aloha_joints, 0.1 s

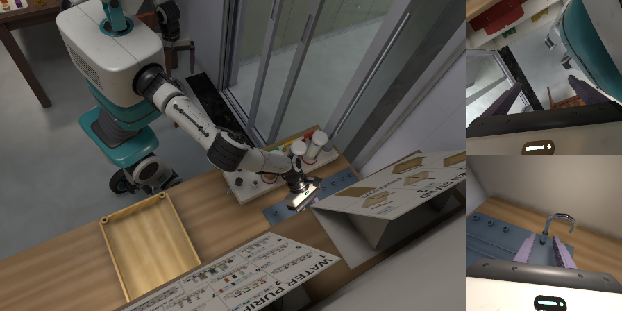R joints 31 106 -74 92 -137 53 -64, 224 -829 101, -2 -75 -66, -100 3 0, 46. L joints 145 -2 -112 118 -41 53 -31, 241 -40 228, 0 0 -100, -84 54 -1, 128. Torso joints 381. Base. Camera -325 -824 1164, 42 32 -85, 71 -70 9
[2.529, -0.037, -1.949, 2.063, -0.718, 0.926, -0.533, 1.00, 0.543, 1.855, -1.300, 1.602, -2.387, 0.927, -1.116, 0.36, 0.381, 0.000, 0.000, 0.000]

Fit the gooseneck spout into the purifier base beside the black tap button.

[2.529, -0.037, -1.949, 2.063, -0.718, 0.926, -0.533, 1.00, 0.534, 1.833, -1.314, 1.577, -2.401, 0.909, -1.098, 0.36, 0.381, 0.000, 0.000, 0.000]
